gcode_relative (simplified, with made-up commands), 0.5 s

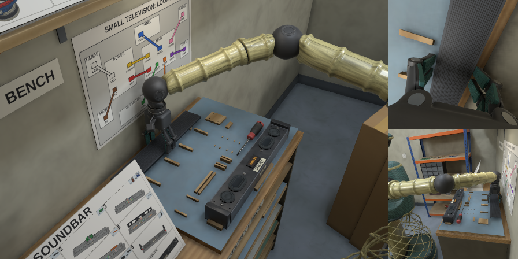R 942 -221 44, 0 1 -100, 93 -36 -1, 83. Base. Camera 631 727 897, 15 -77 -62, -98 -18 -1

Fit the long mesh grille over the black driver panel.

G91 G1 X-5.0 Y0.6 Z13.9 A0.0 B0.0 C0.0 S66.8
